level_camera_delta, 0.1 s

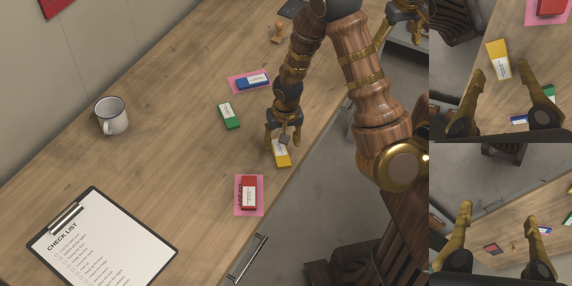R 428 835 961, 0 100 0, -98 0 -19, 100. L 133 1018 791, 0 100 0, -99 0 -15, 64. Camera 1077, -4 79 61, 100 5 0

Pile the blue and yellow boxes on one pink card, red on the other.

R500500500 L499528501500501500500
